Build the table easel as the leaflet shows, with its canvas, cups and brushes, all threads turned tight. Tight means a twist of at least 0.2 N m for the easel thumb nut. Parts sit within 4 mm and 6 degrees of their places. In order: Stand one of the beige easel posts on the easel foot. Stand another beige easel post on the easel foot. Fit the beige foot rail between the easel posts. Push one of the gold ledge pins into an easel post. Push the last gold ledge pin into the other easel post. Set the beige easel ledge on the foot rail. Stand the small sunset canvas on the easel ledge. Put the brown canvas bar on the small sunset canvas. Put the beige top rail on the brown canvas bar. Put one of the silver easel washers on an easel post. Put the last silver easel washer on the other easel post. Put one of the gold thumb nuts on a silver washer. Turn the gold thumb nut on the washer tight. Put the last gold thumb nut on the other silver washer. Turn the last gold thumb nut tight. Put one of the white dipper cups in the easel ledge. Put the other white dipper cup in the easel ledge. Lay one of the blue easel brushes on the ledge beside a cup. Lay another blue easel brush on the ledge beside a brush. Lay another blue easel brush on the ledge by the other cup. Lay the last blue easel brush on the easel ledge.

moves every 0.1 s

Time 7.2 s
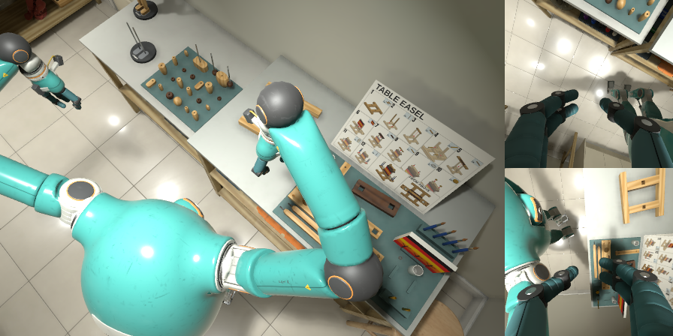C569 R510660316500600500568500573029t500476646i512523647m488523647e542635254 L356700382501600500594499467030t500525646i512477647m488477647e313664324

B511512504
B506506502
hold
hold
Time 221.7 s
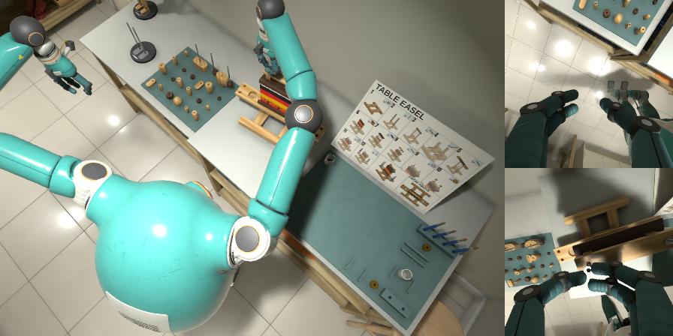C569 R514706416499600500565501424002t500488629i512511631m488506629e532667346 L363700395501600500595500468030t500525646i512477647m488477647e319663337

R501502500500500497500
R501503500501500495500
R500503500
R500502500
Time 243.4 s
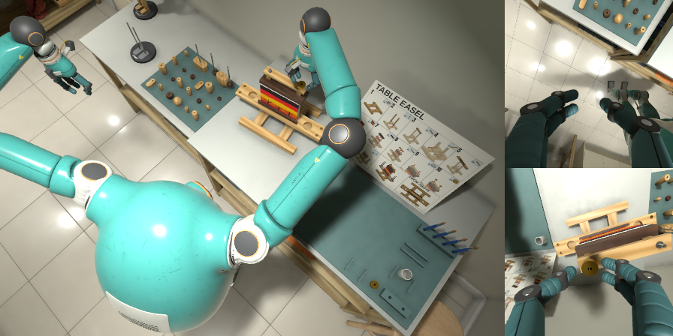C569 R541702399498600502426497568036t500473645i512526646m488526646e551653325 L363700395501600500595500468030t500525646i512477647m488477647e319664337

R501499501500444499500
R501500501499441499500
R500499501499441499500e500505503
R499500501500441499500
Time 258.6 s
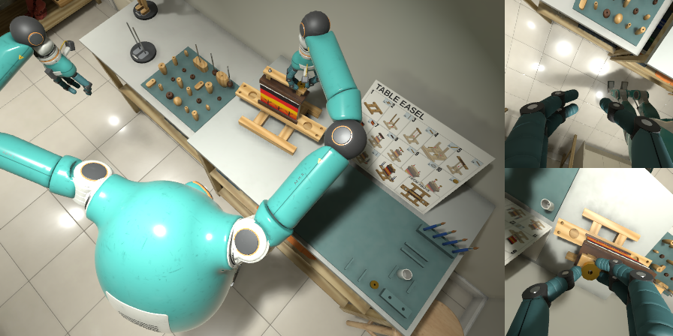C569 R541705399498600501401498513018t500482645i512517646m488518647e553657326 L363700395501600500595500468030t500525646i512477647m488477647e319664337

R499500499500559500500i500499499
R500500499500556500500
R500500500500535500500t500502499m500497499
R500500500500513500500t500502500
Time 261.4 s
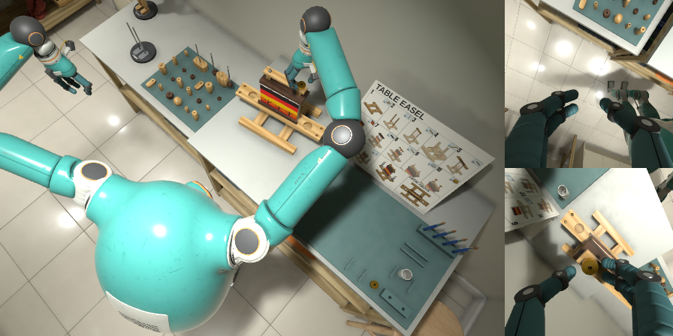C569 R541702400498600501403499477036t500473646i512526646m488527647e552657327 L363700395501600500595500467030t500525646i512477647m488477647e319664337

R500500501499441500500e499503503
R499500501499441499500
R499500501500441499500
R499501501500441499500
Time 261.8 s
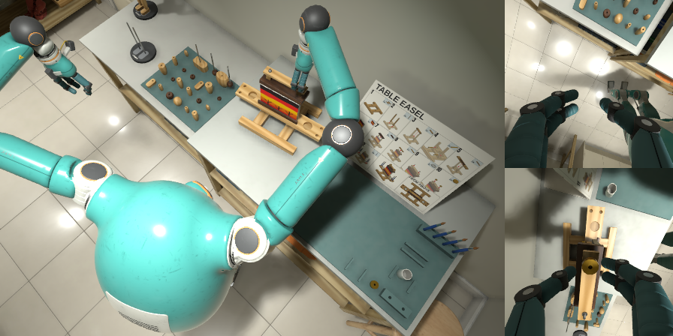C569 R541702400499600501465500406036t500473646i512526646m488527647e552659328 L363700395501600500595500468030t500525646i512477647m488477647e319663337

R499500501500441499500
R498500500499441500500
R499500500499441500500
R499500500500441499500
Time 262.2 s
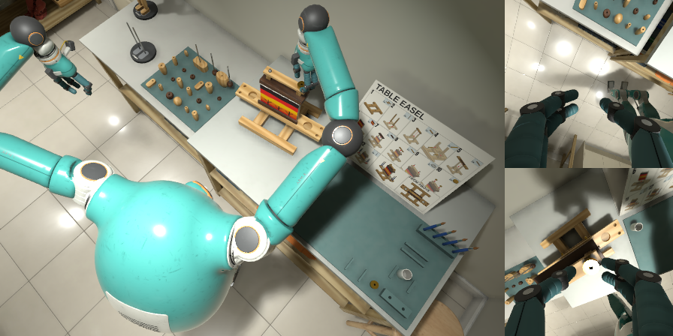C569 R540702400499600500550500413036t500473646i512526646m488527647e553662330 L363700395501600500595500467030t500525646i512477647m488477647e319663337

R499500500500441499500e501501498
R499500499500440499500
R499499499500441500500
R500499499500441500500
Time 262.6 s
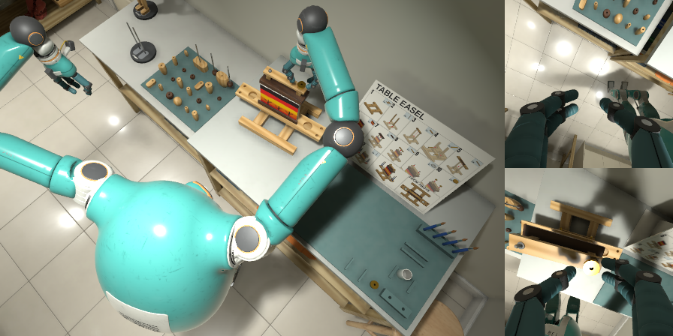C569 R540702400499600501599501483036t500473646i512526646m488527647e553663329 L363700395501600500595500467030t500525646i512477647m488477647e319664338

R500500499500441499500
R500501498500441499500
R500501498499441499500
R501502499500441499500e502501500
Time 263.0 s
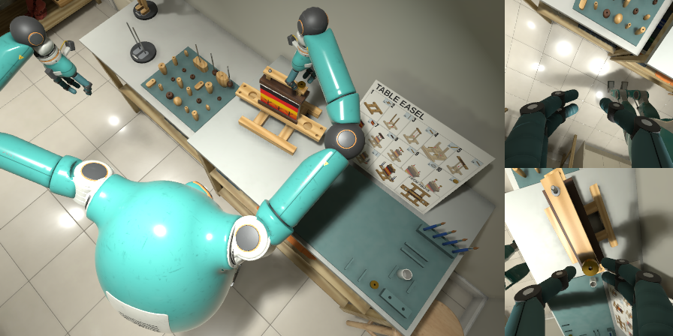C569 R540702399500600502576499565036t500473646i512526646m488527647e555665329 L363700395501600500595500468030t500525646i512477647m488477647e319664338

R500505500500441499500
R501507500500441499500
R501509500499445499500
R501505500499465500500
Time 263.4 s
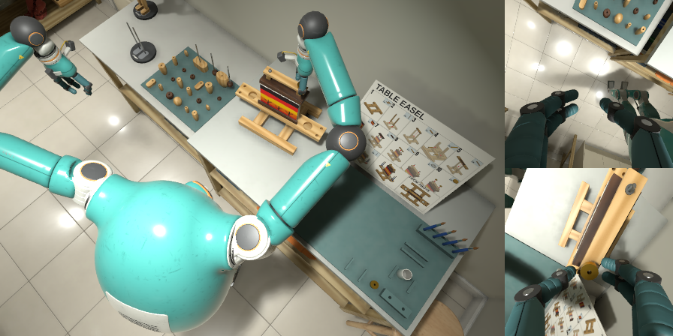C569 R540705399499600502505498600036t500473646i512526646m488527647e556668329 L363700395500600500595500467030t500525646i512477647m488477647e319663337

R500501500500487500500
hold
hold
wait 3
Rt500505500i500496500m500495500
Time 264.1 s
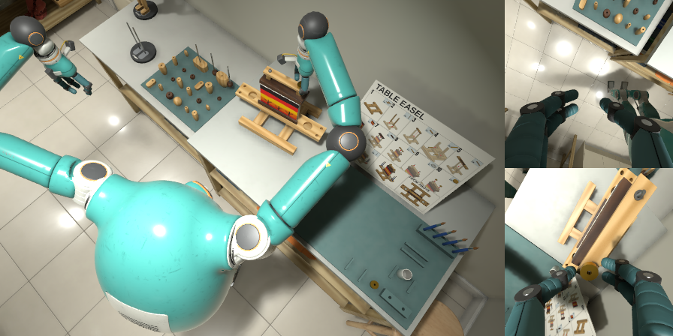C569 R540705399499600502500498600036t500473646i512526646m488527647e556668329 L363700395501600500595500467030t500525646i512477647m488477647e319663337

hold
Rt500505500i500496500m500495500
Rt500505500i500496500m500495500
Rt500504500i500496500m500495500
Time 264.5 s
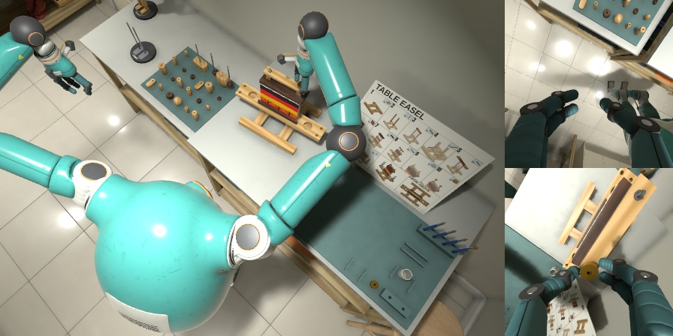C569 R540705399499600502500498600026t500478645i512522646m488521647e556668329 L363700395501600500595500468030t500525646i512477647m488477647e319663337

Ri500496500
Rt500505499m500496499
Rt500509497i500495499m500493498
Rt500511496i500494498m500492497
Rt500508497i500496498m500493497
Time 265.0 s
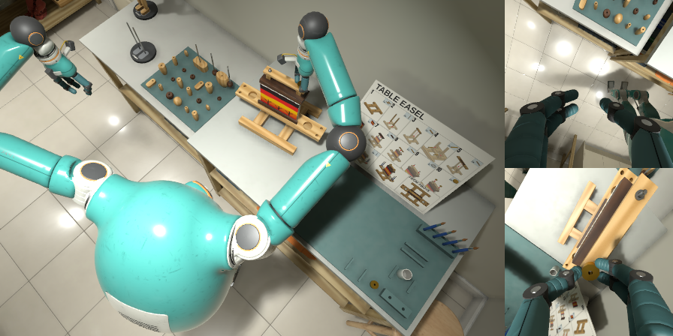C569 R540705399499600502500498600018t500483645i512517646m488519647e556668329 L363700395501600500595500468030t500525646i512477647m488477647e319663337

R500500500500513500500i500497499m500493498
R500500500500536501500t500505499i500498500m500494499
R500500500500553501500m500493498
R500501500500558501500i500498500e498494499 Le501500500
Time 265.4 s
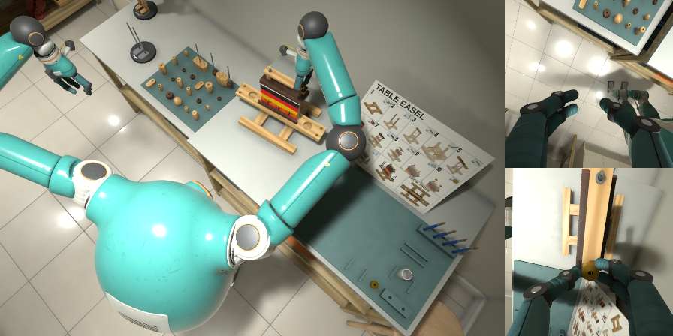C569 R540705399499600502554499584018t500483645i512516646m488519647e556668329 L363700395501600500595500467030t500525646i512477647m488477647e319663337

R500501500500559501500t500504499i500499500m500495499
R500501500500559501500t500503499i500501500m500496499
R500501501500559501500t500502499m500497499
R500502501500559501500t500501499i500501500
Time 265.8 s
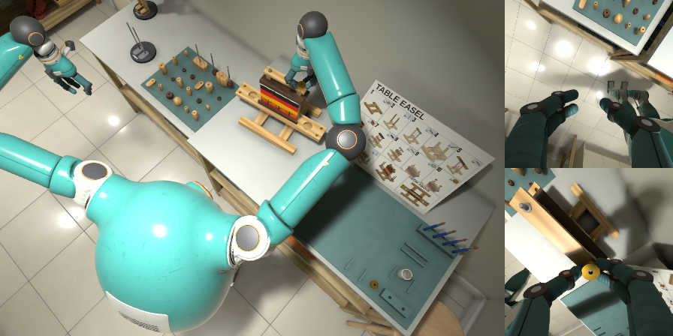C569 R540705399499600501599501513018t500483645i512518646m488519647e555666329 L363700395501600500595500467030t500525646i512477647m488477647e319663337

R500501501500560500500
R500501501500560500500t500501500e497494500
R500500501500559501500t500504499i500498499m500496499
R501500501500559501500i500497499
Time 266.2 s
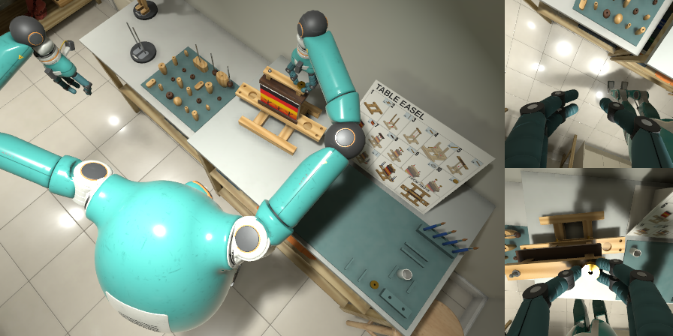C569 R540706400499600500573501432018t500482645i512518646m488518646e554664329 L363700395501600500595500468030t500525646i512477647m488477647e319663337

R502500501500559501500t500503499i500498499
R502500500500559500500m500497499
R502500500500559500500e498493497
R501500499501559501500
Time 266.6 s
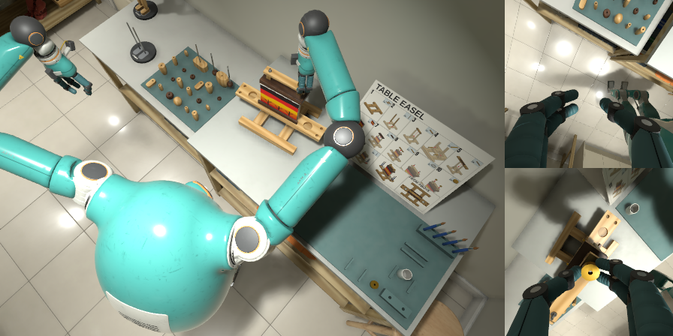C569 R541706400499600500494500400018t500482645i512517646m488518646e554662329 L363700395501600500595500467030t500525646i512477647m488477647e319663337

R501500499501559501500
R501500499500559501500i500499500
R501500499499560501500
R501500499500560501500
